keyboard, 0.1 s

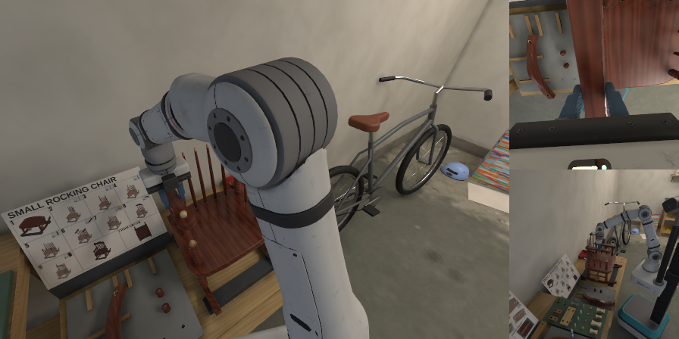R -225 472 434, 0 100 1, 82 0 57, 34. Base. Camera 907, 0 64 77, 100 0 0

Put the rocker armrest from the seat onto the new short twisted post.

> f17 x34
